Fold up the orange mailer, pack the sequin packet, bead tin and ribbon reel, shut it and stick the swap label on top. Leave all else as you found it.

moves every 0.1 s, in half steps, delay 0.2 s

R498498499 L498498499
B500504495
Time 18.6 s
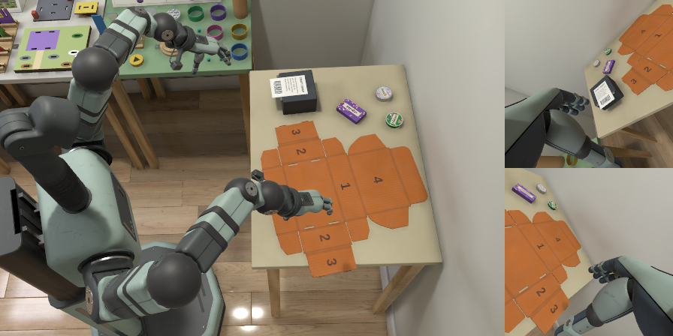C563 R518777361499600499594501533081t513490603i518589604m503590605r489590602e458703299 L456770468500600499406499466081t513510603i518411604m503411605r489410602e410695405

B499513481
B499525462
B499536446
B499543437
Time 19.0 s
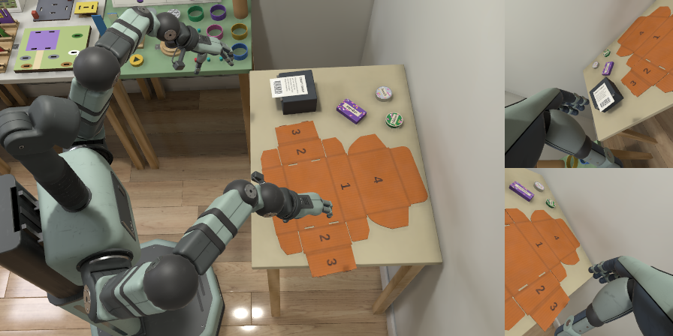C563 R516777356499600500596501526081t513490603i518589604m503590605r489590602e453703300 L462770467499600500404499473081t513510603i518411604m503411605r489410602e410695408

B499546433
B499542437
B500536447
B500526462
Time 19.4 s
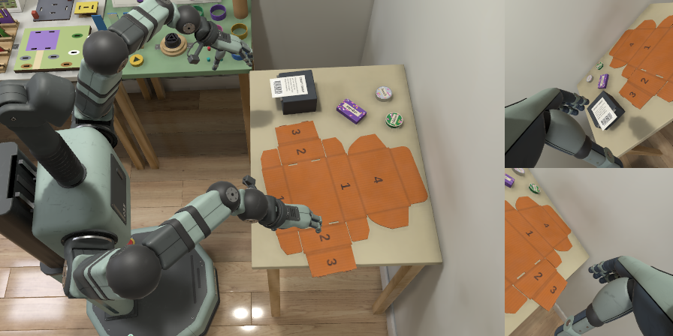C563 R509777350499600499600501508081t513490603i518589604m503590605r489590602e437703304 L476770469500600499400499492081t513510603i518411604m503411605r489410602e415695418

B500513480
hold
L495496493
hold
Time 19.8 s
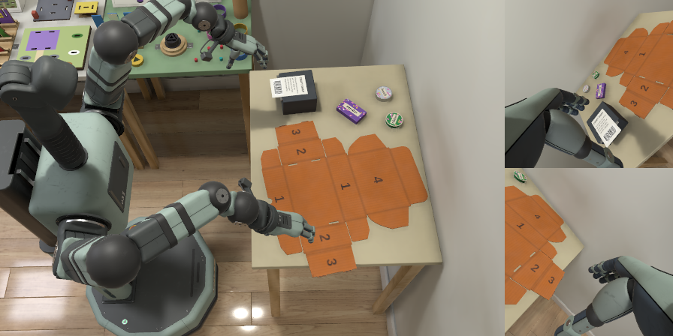C563 R507777348499600499600501503081t513490603i518589604m503590605r489590602e431703306 L481770468499600499400499497081t513510603i518411604m503411605r489410602e417695422

hold
hold
hold
hold
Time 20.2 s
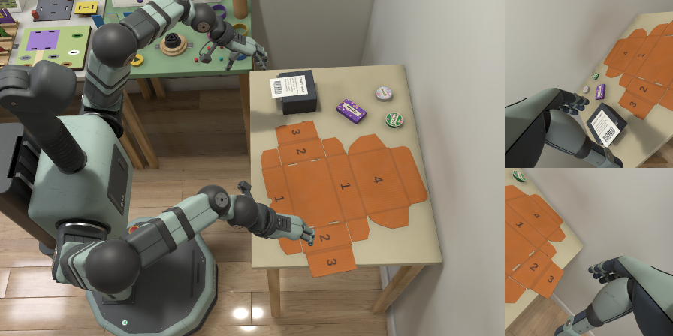C563 R507777347499600500600501503081t513490603i518589604m503590605r489590602e431703306 L480770467499600499400499497081t513510603i518411604m503411605r489410602e417695422

hold
hold
R498506500e504508501 L498506500e504508501
R498520500e504522501 L498520500e504522501
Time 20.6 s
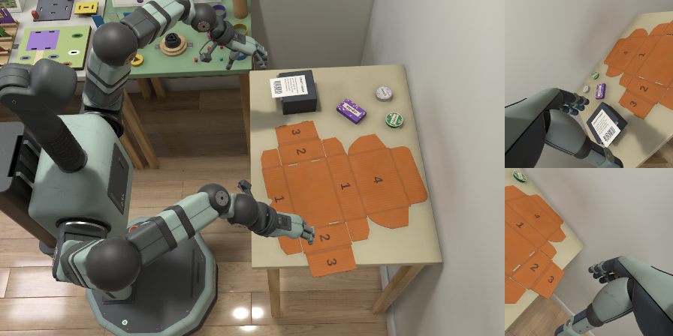C563 R507777347499600499600501503081t513490603i518589604m503590605r489590602e431703306 L480770467499600499400499497081t513510603i518411604m503411605r489410602e417695422

R498534500e502536500 L498534500e502536500
R498538500e502542502 L498538500e500542500
R498530500e502534502 L498530500e500536500
Re502518502
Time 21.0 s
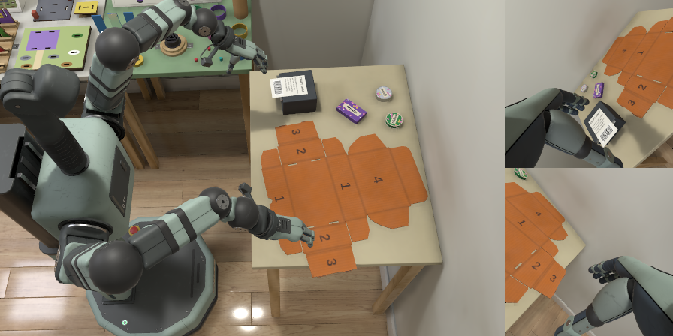C563 R507783347499600499600501503081t513490603i518589604m503590605r489590602e431709306 L481776467499600499400499497081t513510603i518411604m503411605r489410602e417701422

hold
hold
hold
hold
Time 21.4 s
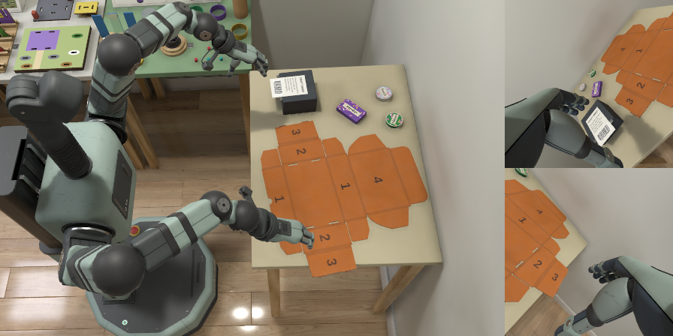C563 R507785347499600499600501503081t513490603i518589604m503590605r489590602e430711306 L480778467499600499400499497081t513510603i518411604m503411605r489410602e417703422

E498501
E485506
E466513
E454518
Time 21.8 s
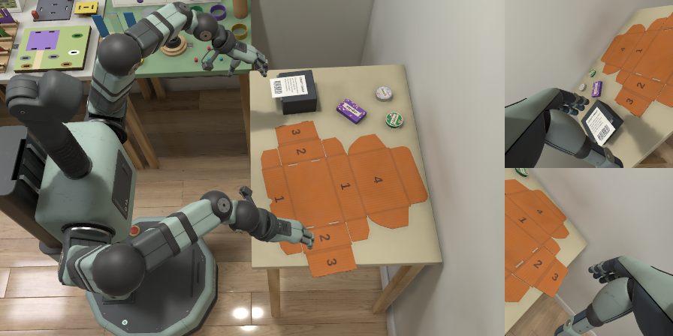C563 R507785347499600499600501503081t513490603i518589604m503590605r489590602e431711306 L481778467499600499400499497081t513510603i518411604m503411605r489410602e417703422

E459516
L498500500
hold
hold
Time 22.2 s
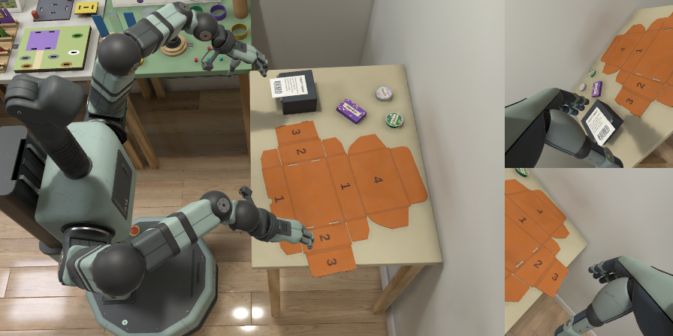C563 R507785347499600499600501503081t513490603i518589604m503590605r489590602e431711306 L481778467499600499400499497081t513510603i518411604m503411605r489410602e417703422

hold
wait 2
Lt506499500i500496498m500496499r500496499
Lt518497500i501492496m500485495r498485493
Li502494497m500484495
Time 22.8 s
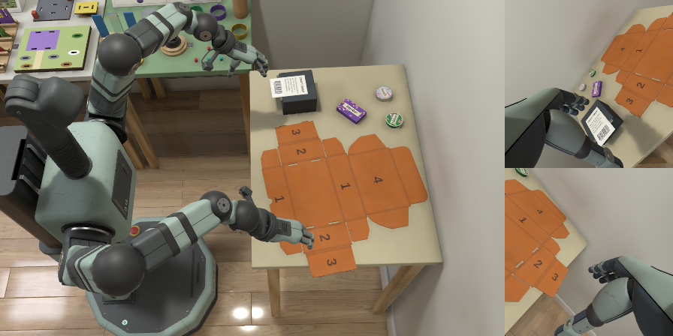C563 R507785347499600499600501503081t513490603i518589604m503590605r489590602e431711306 L481778467499600499400499497081t514510603i518411604m503410605r489409602e417703422

Lt513498499i502494497m500485494r497486492
Lt512499498i502494497m500485492r498486491
Lt511499498i501494497m500487493r498487490
Lt511500498i501494497r499489490
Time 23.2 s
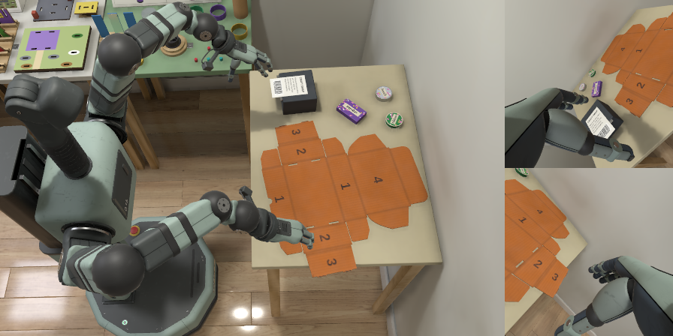C563 R507785347499600499600501503081t513490603i518589604m503590605r489590602e431711306 L481778467499600499400499497081t535507602i520406602m503388597r486388591e417703422

Lt512499497i501494497m500493496r499492492
Lt513499496i501494497m500494497
Lt515498494i501494496m501495496
Lt514498493i500494496m501495496
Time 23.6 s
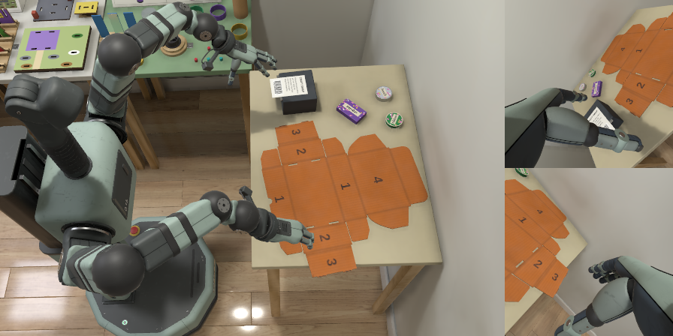C563 R507785347499600499600501503081t513490603i518589604m503590605r489590602e431711306 L481778467499600499400499497081t548507599i520401600m503379592r485379582e417703422

Lt514497493i500494496m500495496
hold
Lt508498496i501494496m500497498
L496498500t510498493i501494496
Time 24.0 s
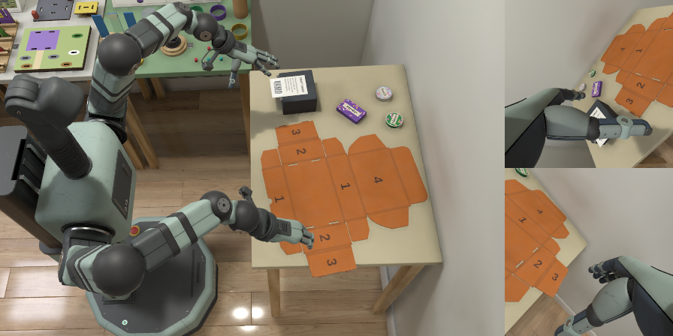C563 R507785347499600499600501503081t513490603i518589604m503590605r489590602e431711306 L481778467499600499400499497081t565504591i521397597m503372587r485378581e417703422

Lt511497492i501494496
L496498500t512497490i500494495
Lt511496490i500495495m500499499
Lt511495488i500495495
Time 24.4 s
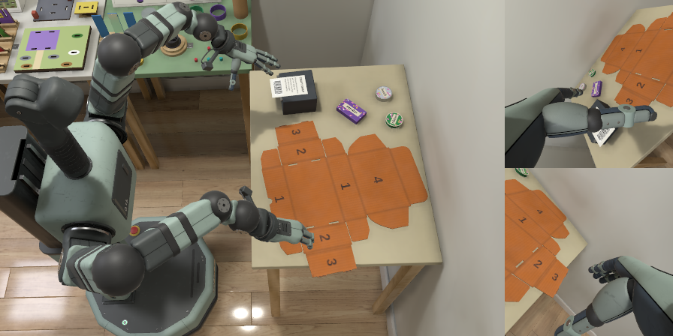C563 R507785347499600499600501503081t513490603i518589604m503590605r489590602e431711306 L480778467499600499400499497081t576501583i521391593m504371586r485378581e417703422

Lt510495488i501495495
Rt518511500 Lt509495489i501495495
Rt519515501 Lt506496491i501495495
Rt516515500 Lt506496491i500495495
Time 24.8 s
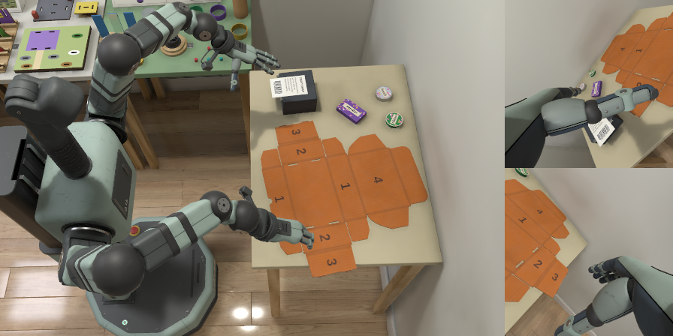C563 R507785347499600499600501503081t516491604i518589604m503590605r489590602e431711306 L480778467499600499400499497081t589495569i522389591m504370585r485378581e417703422

Rt510512498 Lt506494488i500495495
Rt507507498 Lt506494488i500495495
Lt505494488i501495495
Rt503501499 Lt504496490i501495495
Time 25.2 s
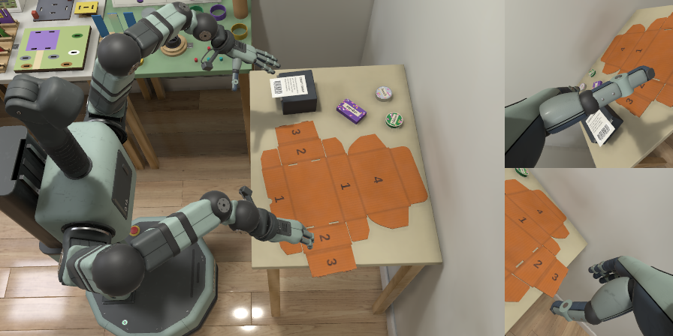C563 R507785347499600499600501503069t534508603i518589604m503590605r489590602e431711306 L480778467499600499400499497081t597489556i522385588m504370585r485378581e417703422

Rt503501499 Lt503495490i501495495
Rt503500499 Lt503495489i500496495
Rt503500500 Lt502495490
Rt503500500
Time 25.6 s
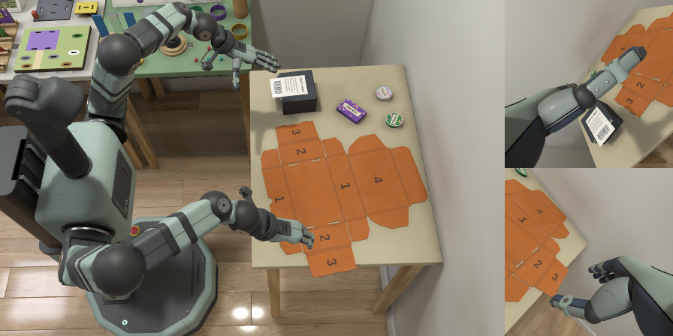C563 R507785347499600499600501503067t539509602i518589604m503590605r489590602e431711306 L480778467499600499400499497081t602482541i522380583m504370585r485378581e417703422

Rt503500499 Li500498497
hold
Rt503500499
Rt503500499 Li501497497
R496498500t503500499
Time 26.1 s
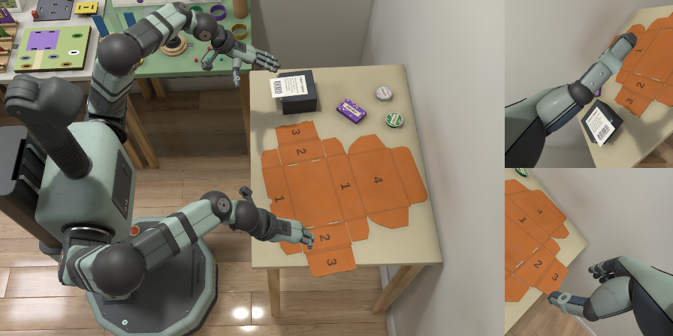C563 R507785347499600499600501503067t543509601i518589604m503590605r489590602e431711306 L480778467499600499400499497081t603480537i522380582m504370585r485378581e417703422

Rt503501499
R496498500t503501499 Li500501501
Rt503500499
Rt503500499
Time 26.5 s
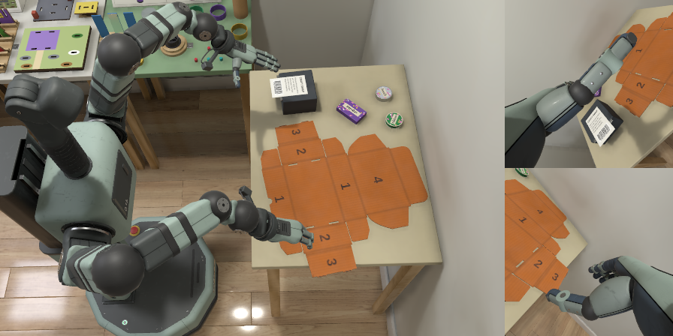C563 R507785347499600499600501503067t546510600i518589604m503590605r489590602e430711306 L480778467499600499400499497081t603480537i523378580m504370585r485378581e417703422

Rt503500499
L498502500
Rt503501499 L502510500502502502500
L506520500504504506500e510502510
Rt503500499 L512532500506506508500e510502518
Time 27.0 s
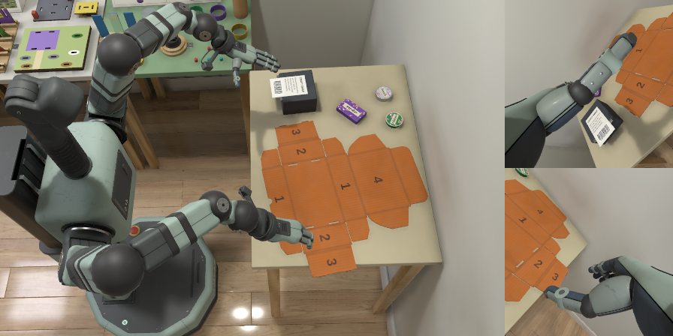C563 R507785347499600499600501503067t550510598i518589604m503590605r489590602e430711306 L480779467499600500400499497081t603480537i523379581m504370585r485378581e418703422

L516542498508508510500e513504524
Rt502500499 L520552497510510510500e519508525
Rt502501499 L524558491512514512500e523508531
Rt502501499 L526562485514516512500e525510535
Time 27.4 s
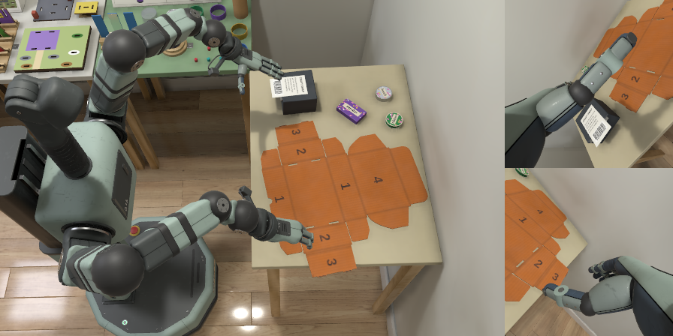C563 R507785347499600499600501503067t553510597i518589604m503590605r489590602e430711306 L484788467492600505400492502081t603480537i523379581m504370585r485378581e420704426

Rt502500499 L529566479514518512500e527512537
Rt502500499 L531564475514518510500e529516539
Rt502500499 L531560467514520510500e527518541
Rt502500499 L531552459514520508500e527520545
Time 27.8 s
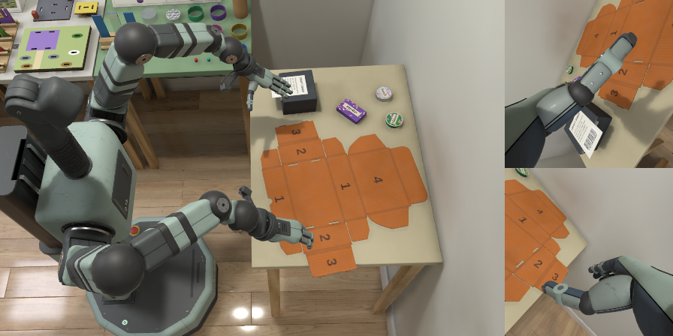C563 R507785347499600499600501503066t556511596i518589604m503590605r489590602e430711306 L491803463483597518403481515081t603480537i523379581m504370585r485378581e425706434

Rt502500499 L529544455514520506500e525522545
Rt502500499 L527532453514520504500e525522547
Rt502501499 L523522453512518504500e523524549
Rt502501499 L521508455508512502500e521526551
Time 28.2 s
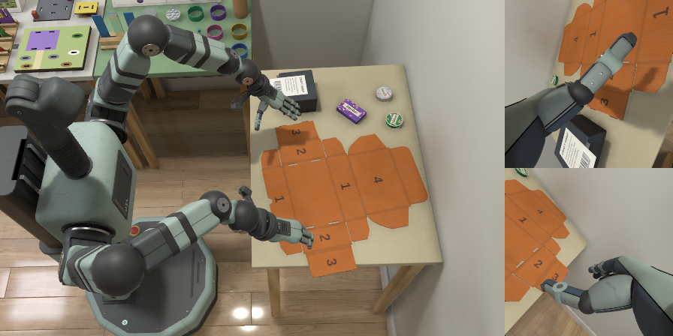C563 R507785347499600499600501503066t558511595i518589604m503590605r489590602e430711306 L497811454482594530407474527081t603480537i523379581m504370585r485378581e430710443

Rt502501499 L517498460504506502500e517530552
Rt502501498 L511486470500498504500e515532556
Rt502500498 L502478482496490506500e510532560
Rt502500498 L494472494490484506500e504534562
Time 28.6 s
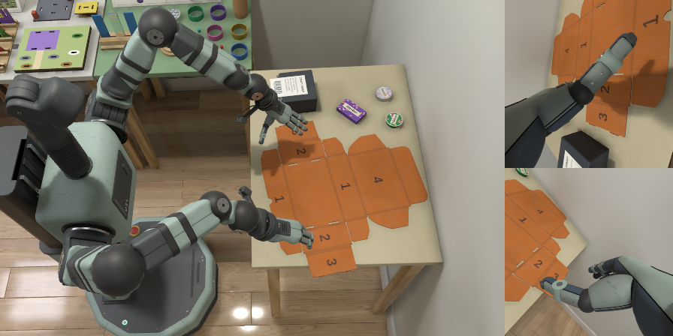C563 R507785347499600499600501503065t560512594i518589604m503590605r489590602e430711306 L501811447481593532409471530081t603480537i523379581m504370585r485378581e433716455

Rt503500499 L488470506486480508500e500536562
Rt503501499 L484470514484476510500e498536560
Rt503501499 L479470519484474510500e497534554
Rt502501498 L477474521486474510500e495532546
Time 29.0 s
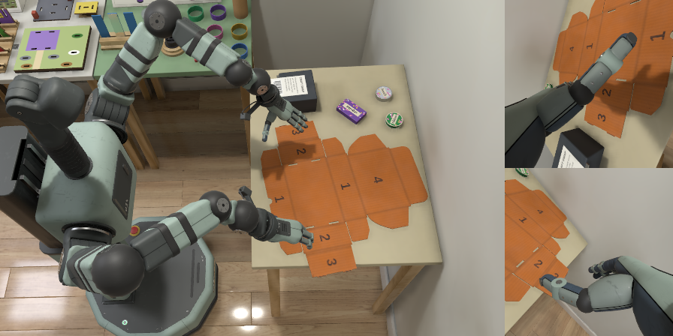C563 R507785347499600499600501503065t563512592i518589604m503590605r489590602e430711306 L499805447472594520407468520081t603480537i523379581m504370585r485378581e432723468

Rt502501498 L479476519486478510500e493528536
Rt502500498 L482480516488482508500e495522526
Rt503500498 L486486512492488506500e498516518
L490492506496494504500e500510510
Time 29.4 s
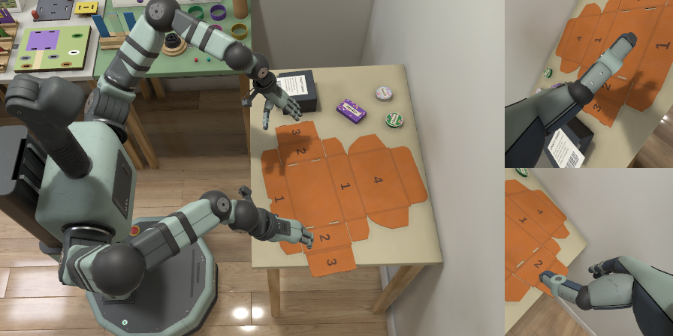C563 R507785347499600499600501503064t566513590i518589604m503590605r489590602e430711306 L495800451464593506407464508081t603480537i523379581m504370585r485378581e430728477

Rt502501498 L494496502498498502500
Rt502501498
Rt502501498
Rt503500498
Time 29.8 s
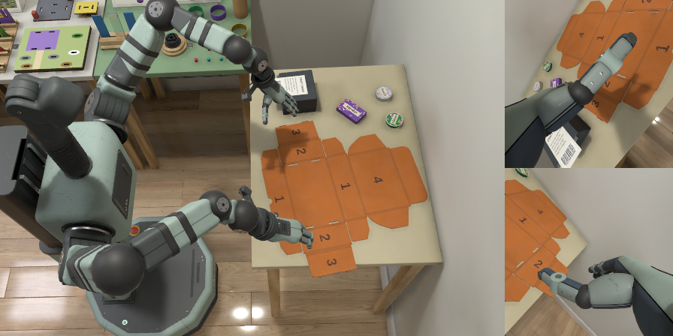C563 R507785347499600499600501503063t570514586i518589604m503590605r489590602e430711306 L493800452462593502408462506081t603480537i523379581m504370585r485378581e430729479

R500502500t503500498 L500500498
R518526502500494496500t503501498 L518522494
R542556507502486492500 L540548491
R558578510502482490500t502501498 L554564489
R562580510502480488500t502501498 L558566492
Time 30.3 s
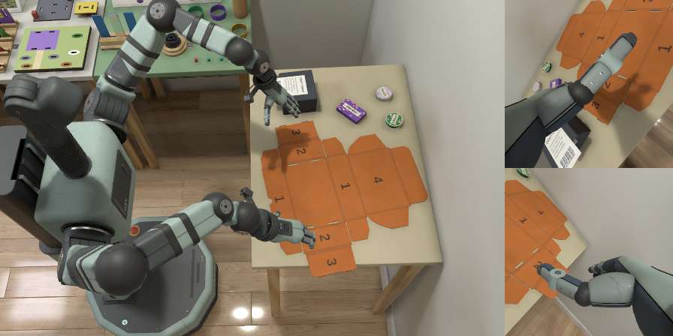C563 R513792348502600500600498509062t573515584i518589604m503590605r489590602e434714306 L499806451462593502408462506081t603480537i523379581m504370585r485378581e434731476

R558576510502480488500t502501498 L554564495
R554574509504482486500t503501498 L550564499
R554576509502482486500t505502496 L548564503
R556576509502482488500t507503492 L548562505
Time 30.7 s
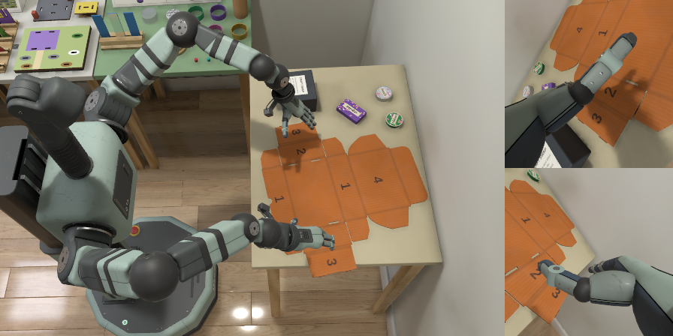C563 R526809351511599503597489523061t576516582i518589604m503590605r489590602e446726307 L511820450462592503408462506081t603480537i523379581m504370585r485378581e444739469

R560578510502484490500t509505488 L532542505
R558574510502490494500t510506486
R554572509t509506485 L498498500
R552568511500498498500t508506486
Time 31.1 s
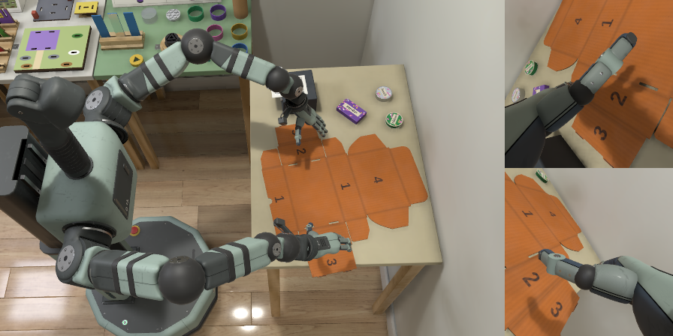C563 R539825353515599506593484532055t587522568i518589604m503590605r489590602e456740310 L517827451462592503408462506081t603480537i523379581m504370585r485378581e450746465

R534546507500500498500t506506487
R514518502t505506489
Rt503505490
Rt502505491
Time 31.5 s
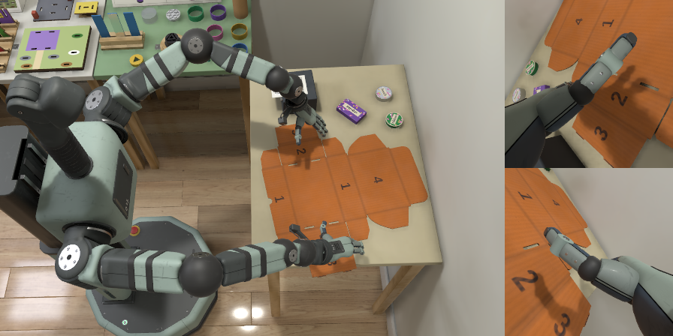C563 R545833355516599506593483533048t595529553i518589604m503590605r489590602e461751315 L517827451462593502408462506081t603480537i523379581m504370585r485378581e450746465

R496498498t502504492
Rt501503494
hold
R498500498t500502498
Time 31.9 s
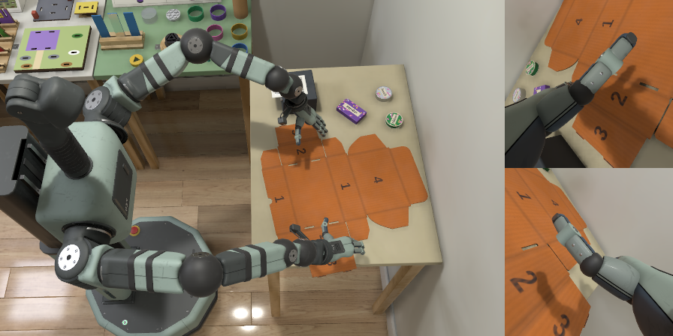C563 R545833355516599506593483532044t597533544i518589604m503590605r489590602e461751315 L517827451462593502408462506081t603480537i523379581m504370585r485378581e450746465

Rt500501498
hold
Rt500501498
hold
R498508500t501500500 L496508500
R498528504 L494530504
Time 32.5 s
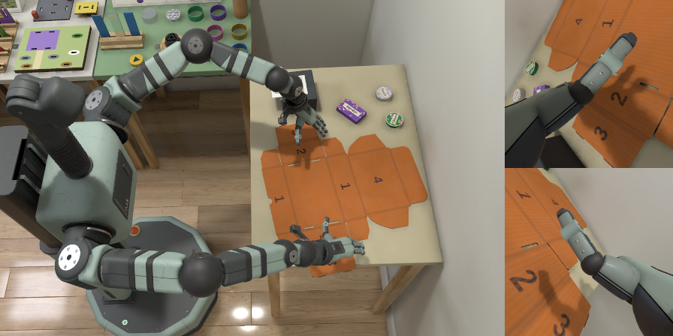C563 R545833355516599506593483532041t597535540i518589604m503590605r489590602e461751315 L517827451462593503408462506081t603480537i523379581m504370585r485378581e450746465

R500542508t501500500 L494544508
R502538508t500501500 L494540508
R500528506 L494530506
R496520504 L494522502
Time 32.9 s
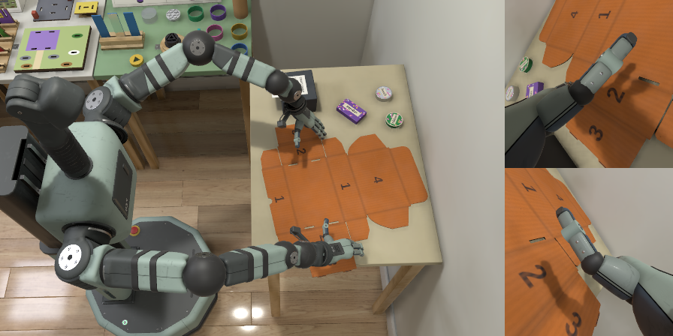C563 R545840356516599506593483532042t598535540i518589604m503590605r489590602e462756317 L516834452462593503408462506081t603480537i523379581m504370585r485378581e450749466

R496514502 L496514500
Rt500499500 L496508500m500498497
Rm501498501 Lm500496494
Rm502496502 Lm500496493
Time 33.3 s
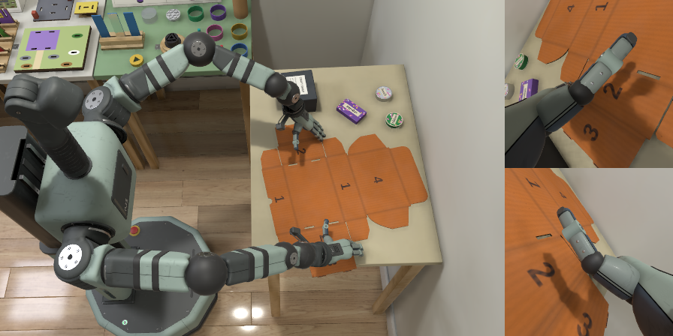C563 R545842357518598506593481532042t598536541i518589604m503591604r489590602e463759318 L515837453463593503407463506081t603480537i523379581m504369583r485378581e450751467

Rm503495503 Lm500496493
R490508498m503494503 L496500494m500496493
R478504493e496496484 L490498484i499501501
R464500487m502493502 L481496473i500502501
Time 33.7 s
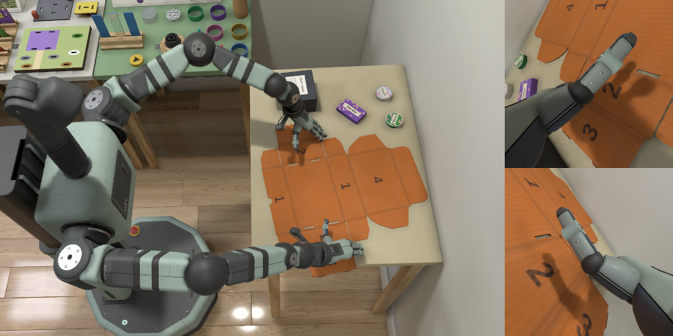C563 R545842356519598506593480532042t598535541i518589604m504591606r489590602e463758317 L515838453463593503407463506081t603480537i522379581m503365578r485378581e450751467

R447500477500502504500m501490501 L467496471500504502500m500501502
R435500468498506504500m499491501 L459496471500506500500i502503503m500504506
R431502464498508504500m497494499 L457496473500508500500i503502503m501506508e490494516
R431502464500506502500m495496499 L457498471500508500500m501508510e492498514
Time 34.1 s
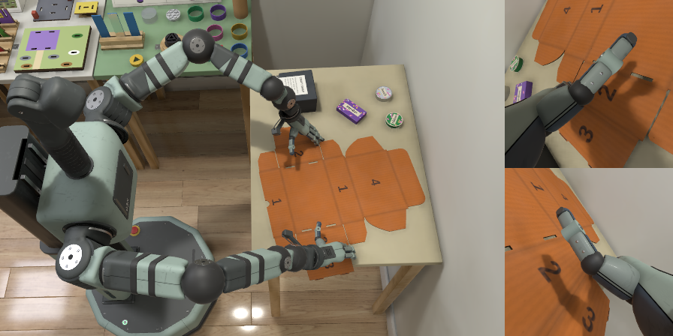C563 R537842353518598506593481530041t598535541i518589604m506588606r489590602e460753310 L510837447463593503407463508081t603480537i522380581m503365578r485378581e448749469

R429504464500506502500m494498498 L459500471500508502500i500499499m502510511
R429502464500508502500m495501498 L457500471500508502500m502512512
R431502464500508502500m498503499 L455500469500508502500i497497497m502512512
R433500466500506502500m502505500 L455502471500506502500i499499498m502511510
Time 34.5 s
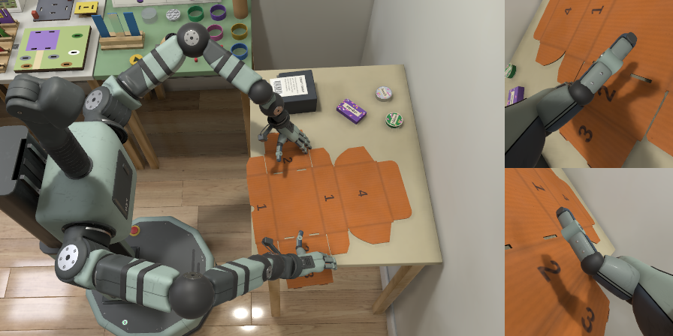C563 R523842345518598505595482525040t598535541i518589604m500587604r489590602e456747302 L502837442464593505408463513081t603480537i524381582m503372586r485378581e446747473

R435500468500506502500m504503501 L457504473500506504500i499500500m503507507
R439498470500506502500 L457506473500508504500m503503503
R443498472500506500500m502499501e479494465 L459506473500508504500m504499500
R445500473500506500500e479498465 L461506475500508504500m504497497
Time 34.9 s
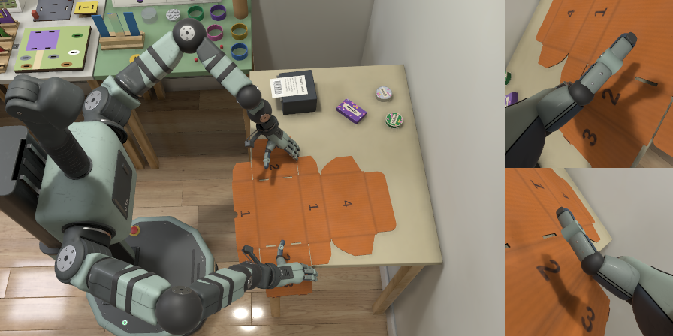C563 R510842339517598504596483521043t598535541i518590604m503591605r489590602e451744294 L494836436465593507408464517081t603480537i522380581m503375589r485378581e444745474

R451500477500506500500e483498474 L467504477m504496495
R457500479500506500500e485498478 L471502479500506504500m503497495
R462498483e486498482 L474502483m502495493
R472498487500502500500e490500488 L480502487500504504500m501495493
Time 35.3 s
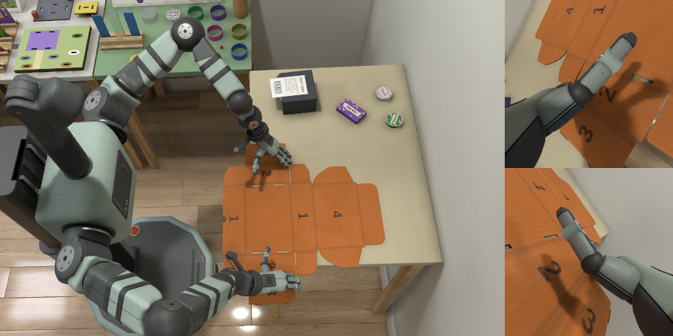C563 R499842333517598503597482516042t598535541i518590604m503590605r489590602e447743288 L486837431465593508409464521081t603480537i522380581m505369583r485378581e443744474

Re496502494 Lm499496493
Lm497497495
Li501500500m496498497
Lm498501501
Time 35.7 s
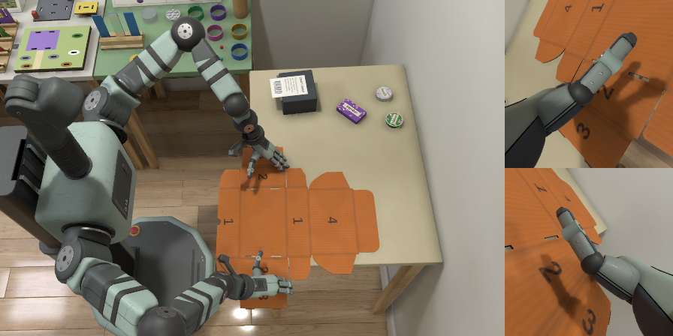C563 R496842331517598503597482515042t598535541i518589604m503590605r489590602e445743285 L485837429464593509410463522081t603480537i522380581m504366578r485378581e444744474

Li502500500m500504505
Lm502506508
R498498502 Lm502506508
Ri501499500 Lm503508510
Li499500500m503509510
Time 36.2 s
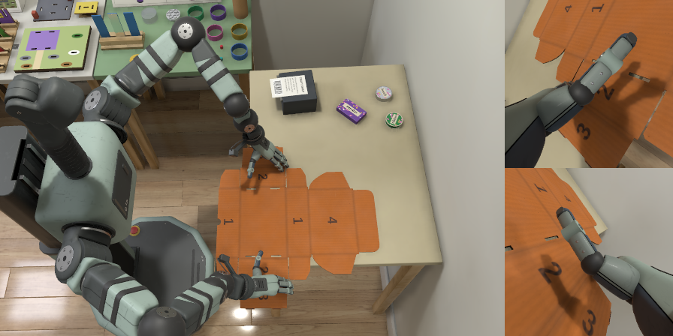C563 R496842332517598503597482515042t598535541i518589604m503590605r489590602e445743285 L485837429464593509410463522081t603480537i524380581m503368581r485378581e443744474

Lm504511511
Ri500497501 Lm503512512
Ri500493502
Ri499494502 Lm501508508
